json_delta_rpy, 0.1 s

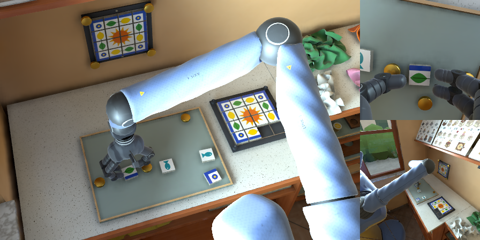R 649 138 39, 0 0 -100, -10 100 0, 45, tips 0 -35 159, 15 33 160, -15 33 160. Base. Camera -117 233 1358, 55 -19 -81, -31 -95 1

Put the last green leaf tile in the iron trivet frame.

{"arm": {"position": {"x": -0.1, "y": -0.1, "z": -5.3}}}
